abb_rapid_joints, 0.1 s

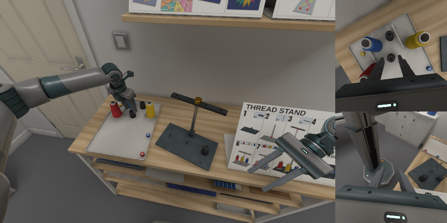R joints 96 80 -114 125 -47 65 -90, 331 -270 146, -35 69 -64, 89 45 0, 49. L joints 79 46 -87 94 77 -75 26, 686 276 68, 19 -8 -98, -39 -92 0, 51. Torso joints 738. Base. Head 6 45. Camera 136 7 626, 70 7 -71, 10 -99 0
T_ROB_R: MoveAbsJ [95.7,80.4,-114.4,125.5,-47.4,65.1,-90.3], vmax, fine, tool0;
T_ROB_R: g_MoveTo 48.8;
T_ROB_L: MoveAbsJ [78.9,46.0,-87.1,94.1,76.5,-74.6,25.9], vmax, fine, tool0;
T_ROB_L: g_MoveTo 50.6;
Set_torso [738.3];
Set_base [0.0,0.0,0.0];
Set_head [6.0,45.0];

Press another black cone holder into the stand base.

T_ROB_R: MoveAbsJ [95.7,80.4,-114.4,125.5,-47.4,65.1,-90.4], vmax, fine, tool0;
T_ROB_L: MoveAbsJ [77.4,45.7,-88.3,93.1,75.2,-72.2,25.8], vmax, fine, tool0;
Set_base [-0.1,0.0,0.0];
